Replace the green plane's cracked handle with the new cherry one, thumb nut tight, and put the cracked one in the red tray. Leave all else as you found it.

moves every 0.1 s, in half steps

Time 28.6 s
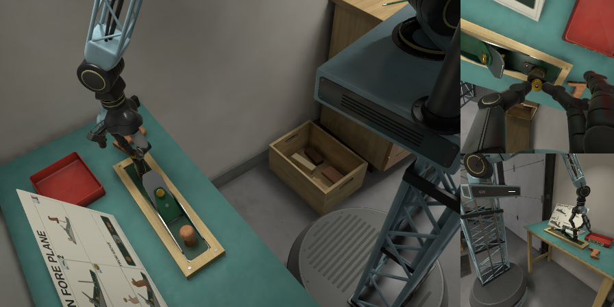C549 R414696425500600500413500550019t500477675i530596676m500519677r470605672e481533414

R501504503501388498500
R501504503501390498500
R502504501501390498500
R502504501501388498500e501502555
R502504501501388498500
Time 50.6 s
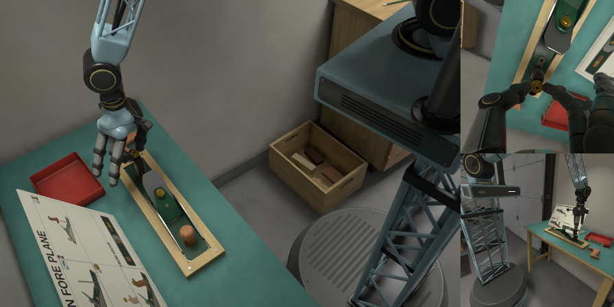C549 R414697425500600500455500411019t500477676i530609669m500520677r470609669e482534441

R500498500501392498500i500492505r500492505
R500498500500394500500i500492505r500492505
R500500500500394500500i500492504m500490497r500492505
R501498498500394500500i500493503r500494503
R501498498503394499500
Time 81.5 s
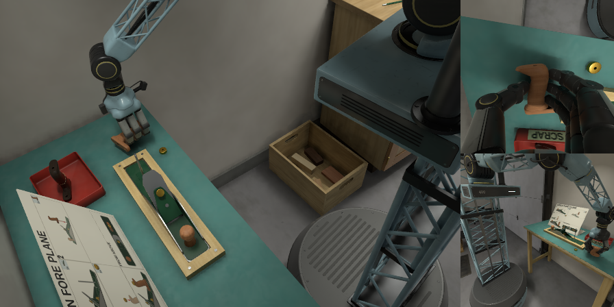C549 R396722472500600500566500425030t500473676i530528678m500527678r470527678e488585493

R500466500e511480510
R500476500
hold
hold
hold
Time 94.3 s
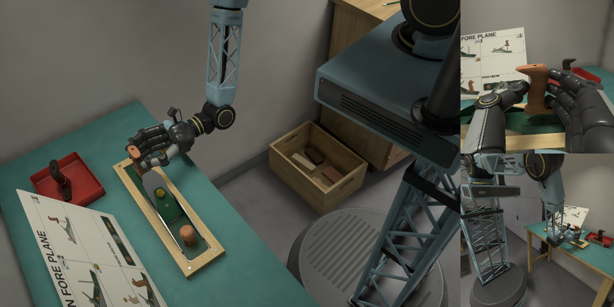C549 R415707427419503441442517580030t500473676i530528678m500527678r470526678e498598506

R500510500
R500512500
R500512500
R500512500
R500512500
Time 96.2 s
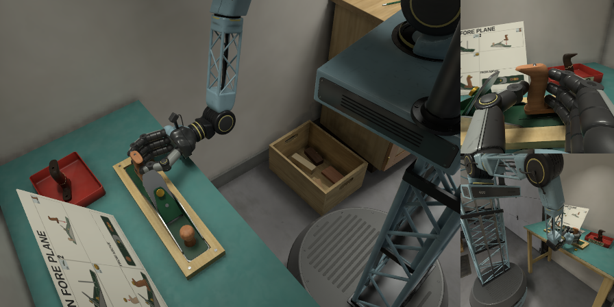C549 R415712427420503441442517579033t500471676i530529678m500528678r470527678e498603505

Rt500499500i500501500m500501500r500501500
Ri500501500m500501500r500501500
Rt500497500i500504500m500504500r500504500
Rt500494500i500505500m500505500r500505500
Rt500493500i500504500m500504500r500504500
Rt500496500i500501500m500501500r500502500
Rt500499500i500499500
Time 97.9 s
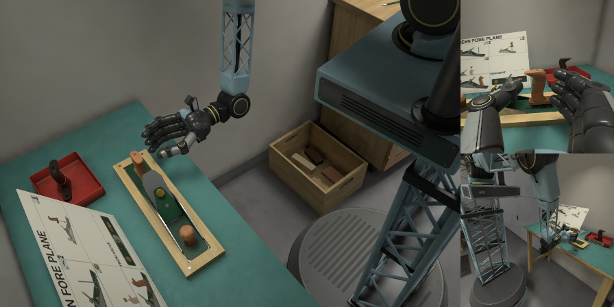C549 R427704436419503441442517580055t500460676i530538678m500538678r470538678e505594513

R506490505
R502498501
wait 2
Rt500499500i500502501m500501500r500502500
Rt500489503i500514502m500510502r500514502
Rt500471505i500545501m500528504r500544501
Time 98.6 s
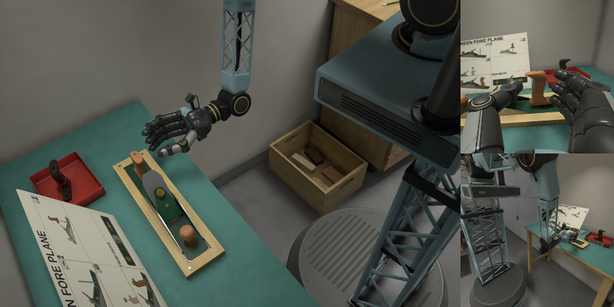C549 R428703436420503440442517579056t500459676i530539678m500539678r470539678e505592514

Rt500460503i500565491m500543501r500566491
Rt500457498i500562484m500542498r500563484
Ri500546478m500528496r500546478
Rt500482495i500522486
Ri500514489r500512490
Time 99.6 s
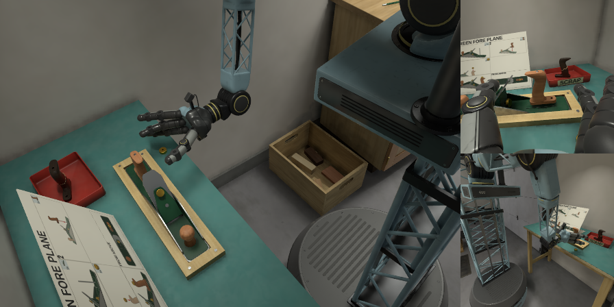C549 R427703436420506441442519579148t500413676i530625657m500584679r470624657e505590513

R496488495504502475500t500510499m500490499
R494486495504504466500t500509499m500490499
R492484494505506460500t500507499m500490499
R490484493507508456500t500506500m500489500
R490484493508508454500t500506500m500489500
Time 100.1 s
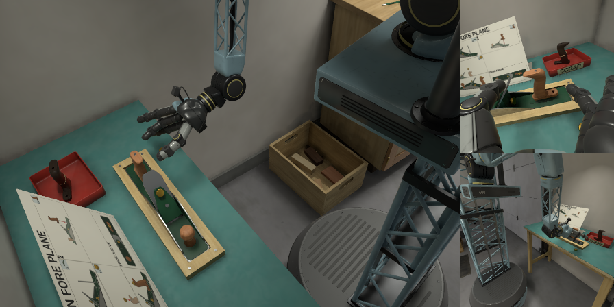C549 R426700435423531445454532583120t500425676i530625657m500568678r470625657e502570508

R488482492508510454500t500507500m500488500
R488484492508512457500t500508500m500488500
R488484492508514457500t500509500m500488500
R488484492511514456500t500509500m500488500
R488484494511516456500t500509500m500488500e485412420
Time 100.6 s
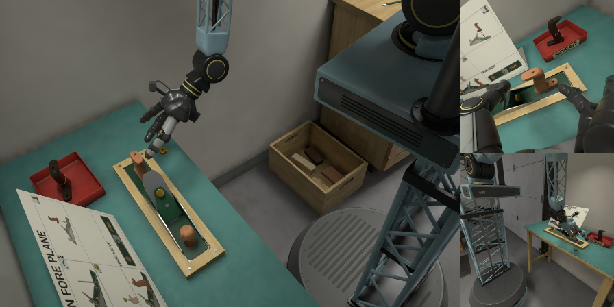C549 R424697433435562455477540589092t500435676i530625657m500551678r470625657e499546493

R487484491512518459500t500509500m500488500
R487486491512518459500t500509500m500488500
R487486491514520460500t500510500m500488500
R488484492515520463500t500510500m500495500
R488484489514520464500t500510500m500495500
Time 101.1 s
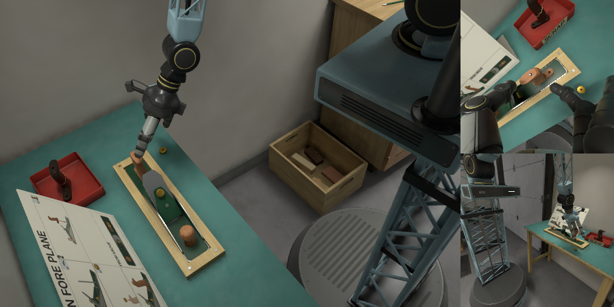C549 R422694431455585472506534594063t500448676i530625657m500535678r470625657e496530474

R487486491512522468500t500511500m500497500
R488488494507522472500t500511500
R488488494505522478500t500512499
R489490495504522479500t500502499i500499501m500496499
R488488494502522483500t500501500i500500501m500500501
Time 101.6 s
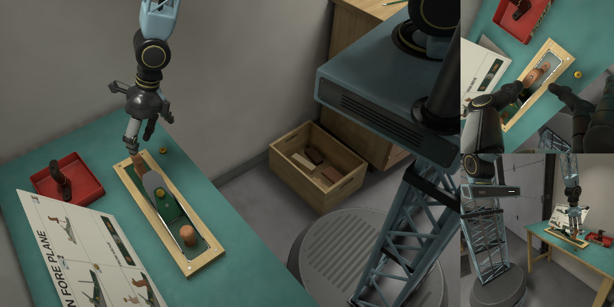C549 R420692429472595484531525592046t500462676i530625657m500531678r470625657e493525460

R488488494503522486500t500502500
R490488493503522486500t500504500m500501500
R490488493503522486500t500505500e492496467
R492490494501524485500t500502500m500496499e492500471
R489490495503524486500t500508498i500498502m500486496r500497503e491500469
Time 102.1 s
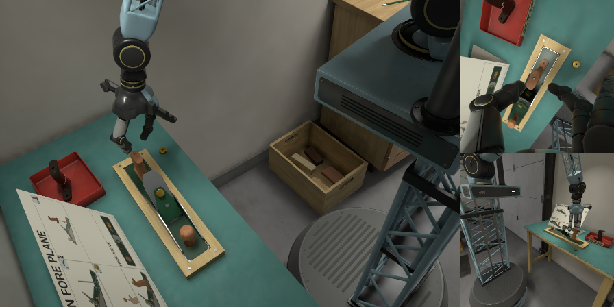C549 R417689428482598490552518584043t500464676i530624658m500531678r470625657e491523451

R490488493503524486500t500501500i500501499m500501500r500499500e491500464
R490488493504522488500t500501500m500504501r500500499
R492490494504522488500t500499501r500502498
R490490493505522487500i500502498
R491492495505524487500
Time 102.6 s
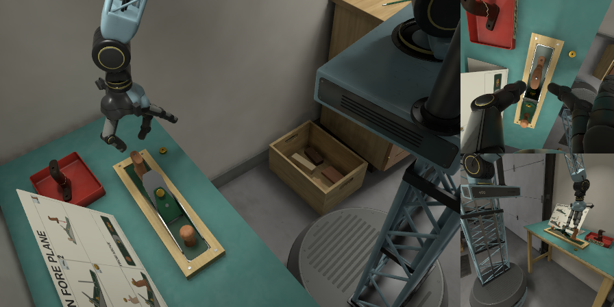C549 R415686426492600496569509572041t500466676i530623659m500531678r470625656e489524442

R492496494504522488500
R494502495505518491500i500503497
R494510495504514493500
R495516497503510495500
R498520499502506496500
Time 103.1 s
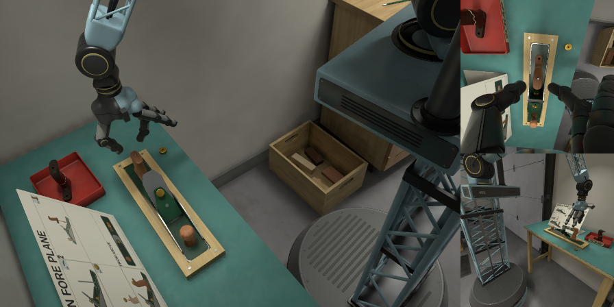C549 R413687425499600499580501560042t500466676i530622659m500531678r470625657e486527436

R500516500
R500512500
hold
hold
R502500501
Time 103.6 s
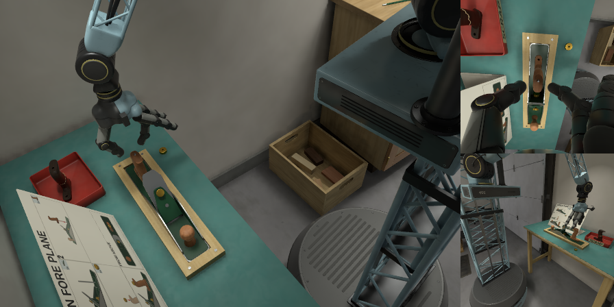C549 R413690425500600500580500560042t500466676i530622659m500531678r470625657e484529435

hold
hold
R502510501
R503520499t500502500i500503498m500498500
R503532499
R502536501t500506499i500500499m500491498r500496503
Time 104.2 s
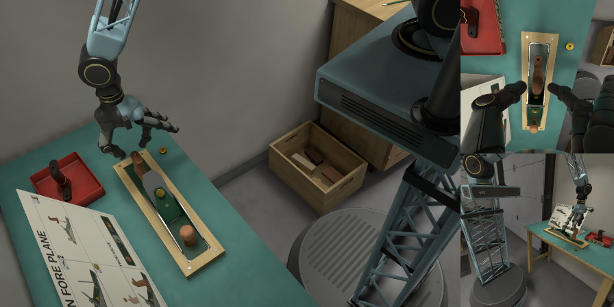C549 R414694425500600500580500560039t500467676i530623658m500530678r470625657e483531435

R502536501t500502500i500501499m500498500r500500501
R500530500t500504499i500499501m500494499r500498502
R500518500t500500501i500502499m500501501r500502498
R500506500t500504501m500497501
R502502501t500506501m500495501
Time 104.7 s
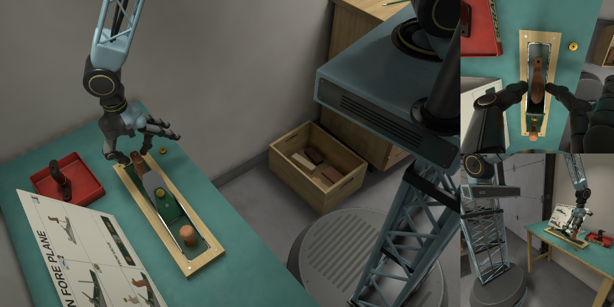C549 R414700425500600500580500560032t500471676i530625657m500526678r470623658e480536434

Rt500510500m500496500
R500500500t500506500m500494500
Rt500501499m500498499
Rt500504498i500498501m500490497r500498502
Rt500510496i500494505m500482493r500496504
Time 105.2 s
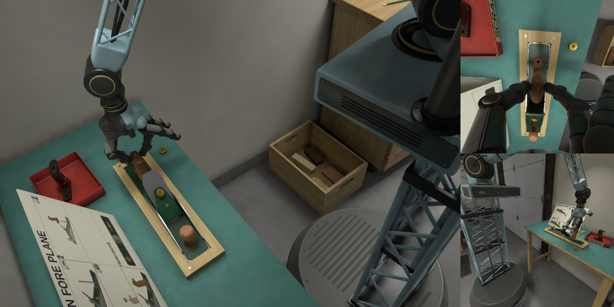C549 R414700425500600500580500560023t500476676i530624657m500522678r470624657e480536434

Rt500514495i500493506m500478492r500493506
R500496500i500492506r500492506e501498507
R500494500500492500500t500514495i500492506m500479492r500492506e503496513
R500494500500454500500i500492506r500492506e504498527
R500498500502416501500i500492505r500492505
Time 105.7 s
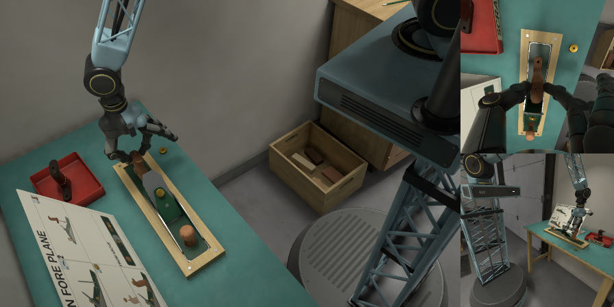C549 R414700425500600500573500569020t500477676i530613666m500520678r470614665e481536437

R500500500502394501500t500513495i500492505r500492505e503512555
R499500502501390498500i500492505r500492505
R499500502501390498500i500492505r500492505
R499500502500392500500i500492505r500492505
R498498499500394500500i500493503r500491504e506520559
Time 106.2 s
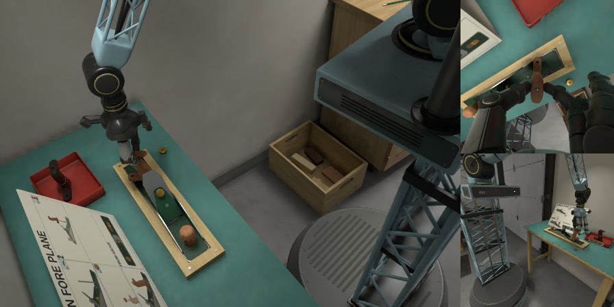C549 R414700425500600500485500599020t500477676i530601673m500520678r470602673e482539450

R497498501500394500500
R497500501501398498500i500497501r500495502
R498500499500400500500i500497501e506526550
R499500497500400500500
R500500500500400500500e506530550
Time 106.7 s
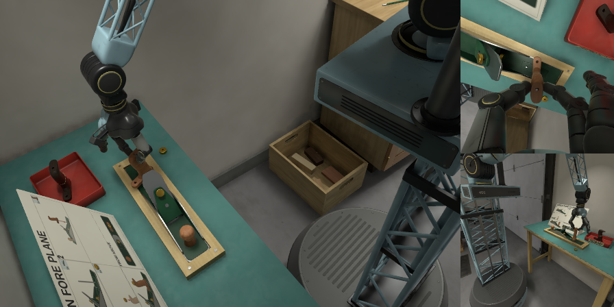C549 R414700425500600500412500548020t500477676i530595676m500520678r470595676e483545463

R498500499501402498500
R501500498501404498500e508536554
R501500498500406500500
R500502500500408500500e508534542
R501500498502410501500
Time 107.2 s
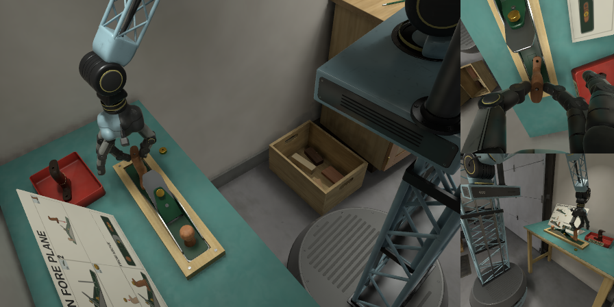C549 R414699425500600500406500465020t500477676i530595676m500520678r470595676e485553475

R501500498502438501500
R500500500500472500500
hold
hold
R500500500500502500500
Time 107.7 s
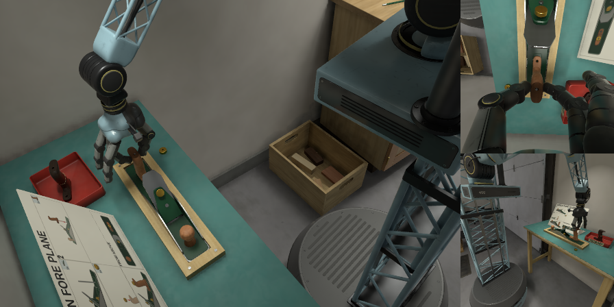C549 R414700425500600500420500440020t500477676i530595676m500520678r470595676e485555478

R501500498500504500500
R501502498e500504504
R500504500
R502506501
R502508501
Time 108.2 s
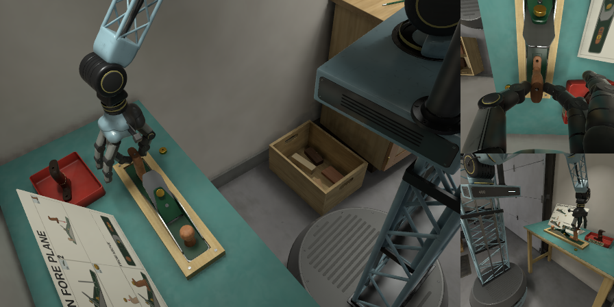C549 R414700425500600500419500442020t500477676i530595676m500520678r470595676e485555478

R501508498
R500508500
R500508500
R500508500
hold
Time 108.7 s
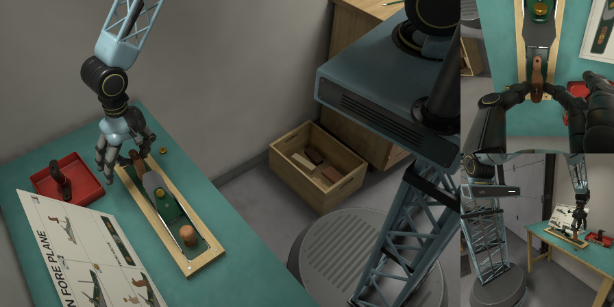C549 R414702425500600500419500442020t500477676i530595676m500520678r470595676e485557478

hold
R500500500
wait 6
R500500500
Rt500509497m500486495
Rt500503499m500496499
Rt500499500m500501500
hold
Rt500499500
Rt500499500m500501500
Rt500498500m500502500
hold
R500498500t500498500
R500494500t500499500
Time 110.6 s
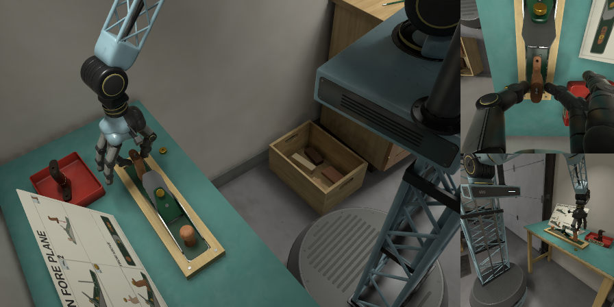C549 R414702425500600500419500442027t500473676i530595676m500524678r470595676e485557478

R502488501t500499500i500509496m500502500r500509496
R504476502499496502500t500495500i500519490m500505500r500519490
R504466505497490505500i500520489m500506500r500520489
R505458512496480512500t500495500i500518488m500505500r500517488
R508458520493468519500t500499500i500513490m500501500r500512491
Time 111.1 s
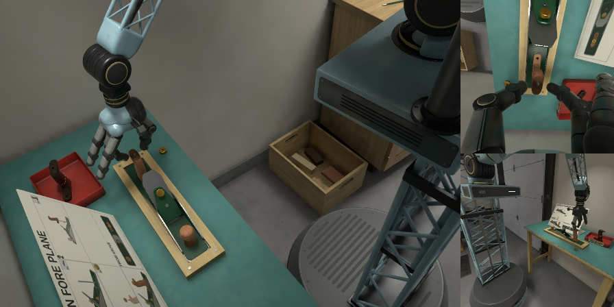C549 R414695426494600498425494434038t500468676i530616664m500529678r470616664e488551480

R512464529493452528500t500498500i500509492m500503500r500509492e557466565
R515472537494440533500i500506495m500502500
R519484541498430535500t500498500r500502498
R518494543504424536500r500505496
R519506546513420531500r500505496e546498555
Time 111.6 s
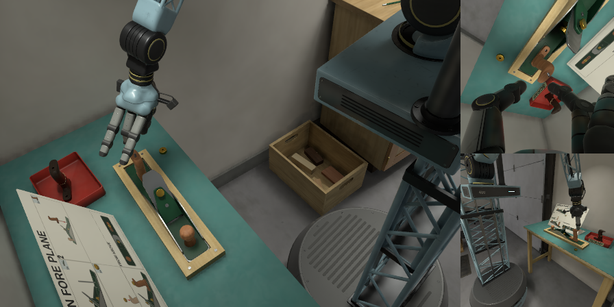C549 R417690435471595485478479405042t500467676i530625657m500531678r470622659e503544496

R517514547520420526500r500504496e534504542
R513522545525424517500e520512531
R512526542527430509500r500501499e511516519
R509526536526438502500r500504496e504524518
R509528531524446497500e502538521
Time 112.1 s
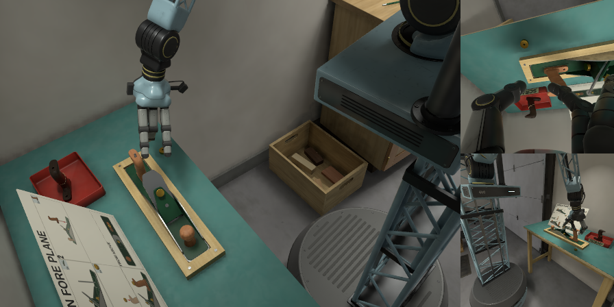C549 R420695446470594485541499409042t500466676i530624657m500531678r470622659e508547504

R506528528523452494500r500504496e497540519
R506532528522454491500e492540512
R504536527521452486500
R505542525522452480500
R503548524521452477500
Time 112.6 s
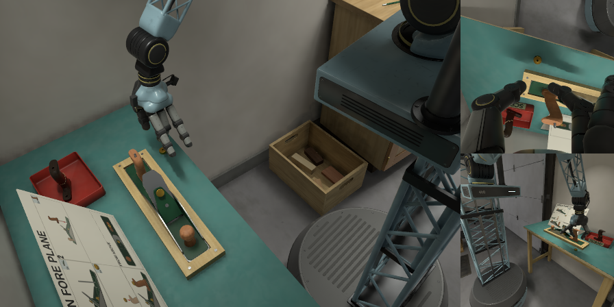C549 R422705453486599494576506436042t500466676i530624657m500531678r470622659e505558507

R504556522516456477500
R503560520513464480500e467562485
R502554514509476487500e474556489
R501540507506486492500
R501526503
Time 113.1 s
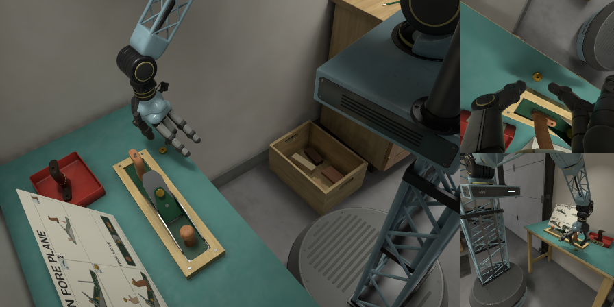C549 R423718457500600500590499457042t500466676i530624657m500531678r470622659e498572504

R500514500
R500506500
hold
hold
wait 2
R500508500
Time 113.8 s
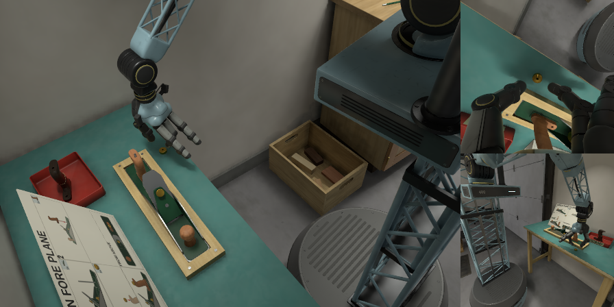C549 R423719457500600500590500456042t500466676i530624657m500531678r470622659e497573503

R500520500499500497500t500502500m500498500r500503498
R502532501497500496500m500498499
R502538501497500496500t500504499i500499501m500493498r500501499
R502536501t500502500i500500499m500498500r500501499
R500528500t500504500m500496501
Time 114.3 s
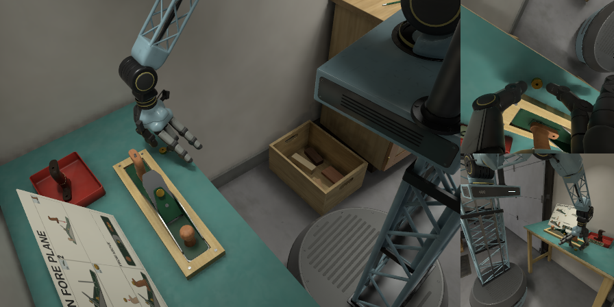C549 R423725457502600499590497456036t500468676i530624658m500528677r470624658e496579503

R500520500t500507500m500495501
R499512502t500510500m500495500
Rt500505500m500494500
R503504499t500505500m500495500
R503502499t500501500m500498500
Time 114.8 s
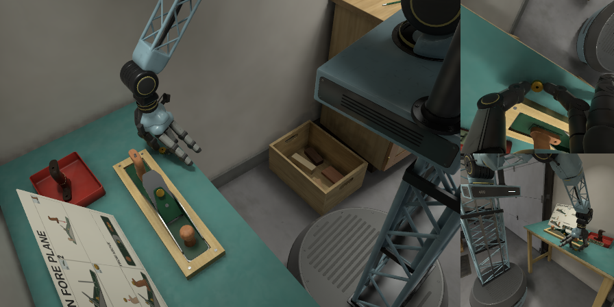C549 R423729457502600499590498456024t500475676i530619662m500522678r470624657e495581502

R503496499t500504499i500504497m500495498r500498502
R503488499t500507497i500500499m500491496r500493506
R502478501t500509497i500496504m500489495e506488505
R500476500i500492506m500490496r500492506e506488505
R500482500i500492506m500490497r500492506e504494505
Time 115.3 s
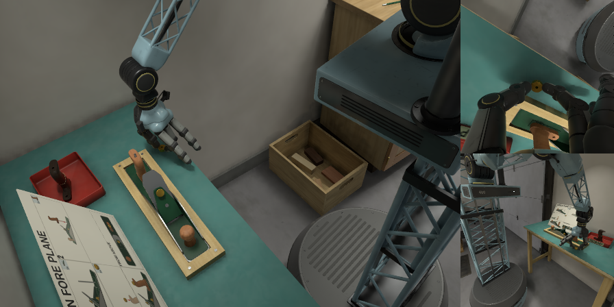C549 R423725457502600499590498456019t500477675i530617664m500519677r470618663e496578503

Ri500492505r500492506
Ri500492505r500492505
Ri500492505r500492505
Ri500492505r500492505
R500496500i500492505r500492505
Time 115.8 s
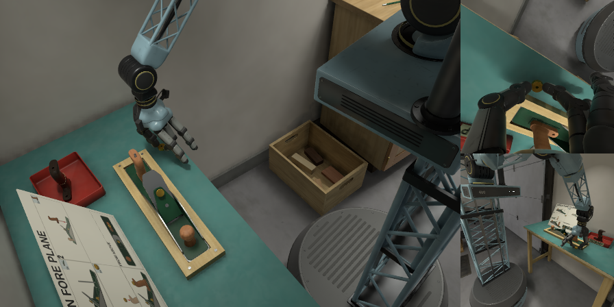C549 R423724457502600499590497456019t500477675i530605671m500520678r470606671e496578503

R501486498i500492504r500493504
R501472498
R498450495
R497430492i500497501r500498501
R497410485500496500500e513442500
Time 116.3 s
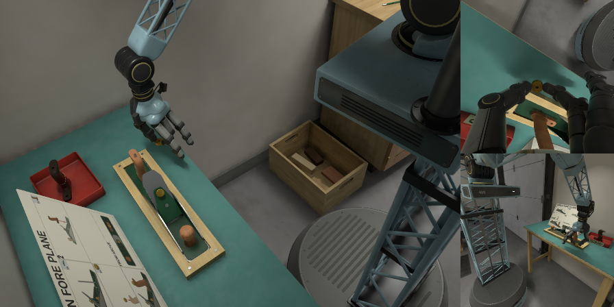C549 R423715456502600499590498456019t500477675i530596676m500520678r470599675e498571503

R497400480500488500500e517442502
R493406474500472500500e513450497
R491420466500456500500e509462496
R488440453500440500500e500478491
R485454445502430501500e491490486
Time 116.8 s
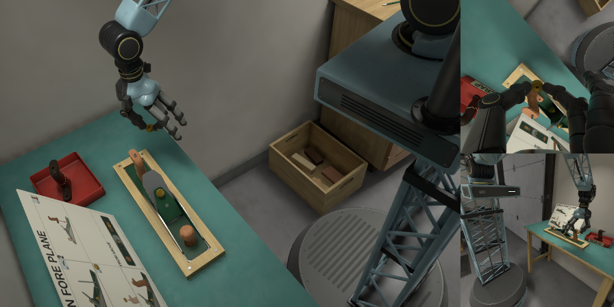C549 R421694448501600499599499484019t500477675i530595676m500520678r470598675e501559502

R485470438502436501500
R482478435502448501500
R481488432500468500500
R481494427499484502500
R483500433499494502500
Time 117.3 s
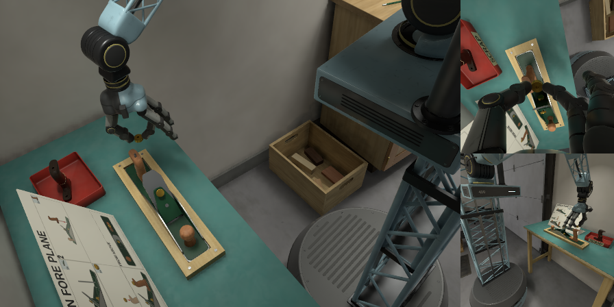C549 R417689433501600500597499523019t500477675i530595676m500520678r470598675e494559494

R485500445e475510469
R491500461e483512480
R494500477
hold
R500500496
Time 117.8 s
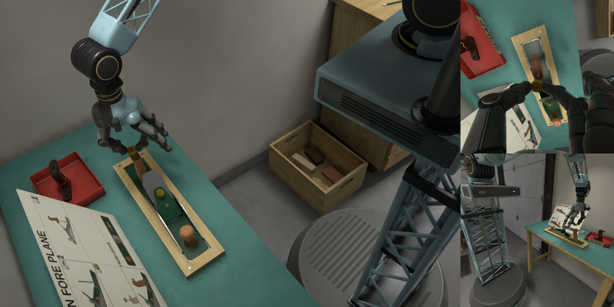C549 R414689422500600500597500525019t500477675i530595676m500520678r470598675e490561489

hold
hold
hold
R499502506
R498506513
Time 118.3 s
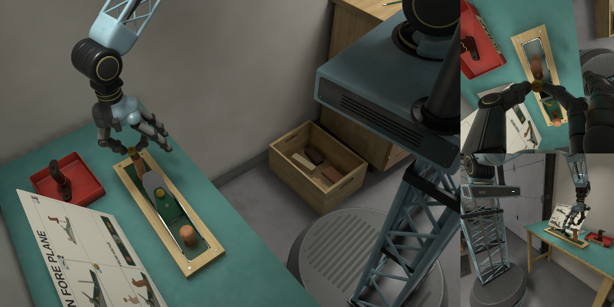C549 R414689423500600500597500525019t500477675i530595676m500520678r470598675e490561489

R498514517
R499518515
R502516510
R500512504
hold
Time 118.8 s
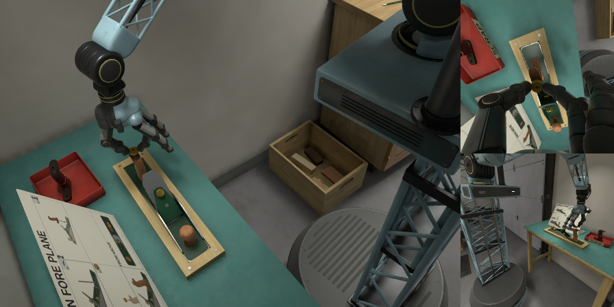C549 R414693425500600500597500525019t500477675i530595676m500520678r470598675e490563490

hold
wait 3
R502500501
R502504501
R502508501
R500510500
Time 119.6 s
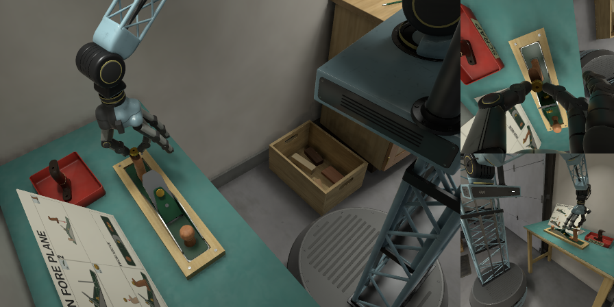C549 R414694425500600500597500525019t500477675i530595676m500520678r470598675e490564490

R500510500
R500510500
R500510500
R500510500
R500500500
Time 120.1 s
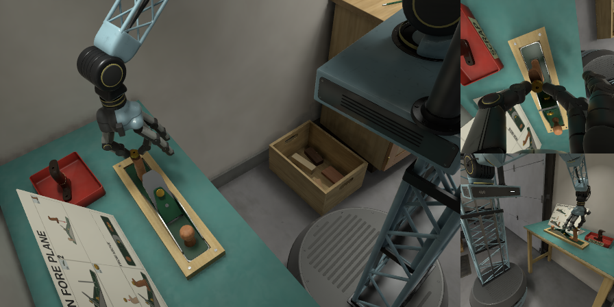C549 R414696425500600500597500525019t500477675i530595676m500520678r470598675e489565490

R502498501
hold
hold
hold
hold
R501502498500538500500e489454461
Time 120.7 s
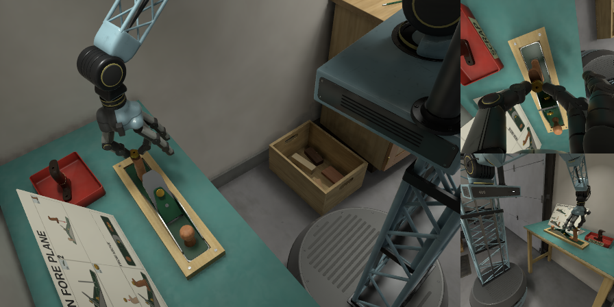C549 R414696425500600500597500525019t500477675i530595676m500520678r470598675e489565490

R502504496498576499500e477412414
R500502496498596499500e473392383
R499502497498598499500e477410383
R500500500500600500500
R500500500500602500500
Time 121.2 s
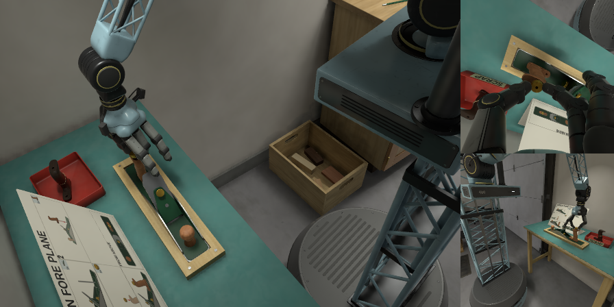C549 R414697425500600500581500442019t500477675i530595676m500519677r470598675e484544466

R498500499500602500500
R500500500499602502500
R500500500499602502500
R500500500497602501500
R500502500498604499500
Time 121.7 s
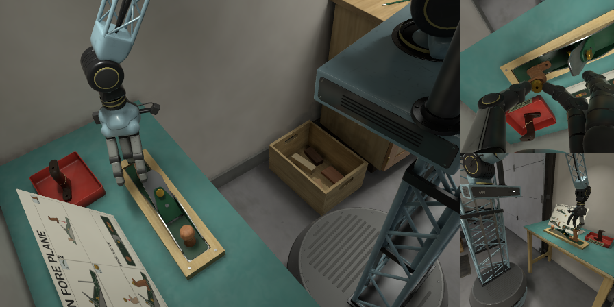C549 R414697425500600499504499400019t500477675i530595676m500519678r470598675e483538454

R500500500500608500500
R500500500500610500500
R501502503499612502500
R501500503497612501500
R501500503498612499500
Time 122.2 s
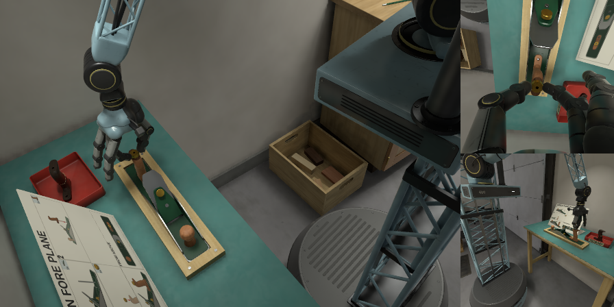C549 R414697425499600499418499442019t500477675i530595676m500520678r470598675e482534440

R501500503500612500500
R501500503500612500500
R501500503499612502500
R501500503499612502500
R501500503500610500500
